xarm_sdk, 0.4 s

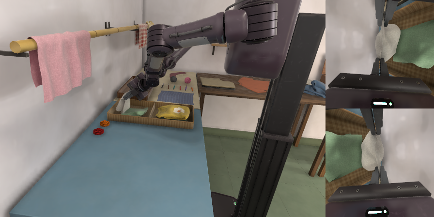R 648 -203 124, 72 29 -63, 63 8 77, 4. L 633 -96 124, 77 -9 -63, -64 -8 -77, 2. Base. Camera 144 895 547, 24 -88 -40, -96 -29 6
right.set_servo_cartesian([648.1, -203.3, 124.0, 129.2, -7.1, 106.2])
right.set_gripper_position(28)
left.set_servo_cartesian([632.9, -95.6, 123.7, -129.6, -7.0, -91.1])
left.set_gripper_position(16)
base.move(0.0, 0.0, 0.0)

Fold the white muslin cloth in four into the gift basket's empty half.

right.set_servo_cartesian([622.3, -206.2, 109.2, 132.3, -7.4, 105.8])
right.set_gripper_position(36)
left.set_servo_cartesian([607.5, -98.7, 109.1, -132.5, -7.6, -90.3])
left.set_gripper_position(0)
base.move(0.1, 0.0, 0.0)
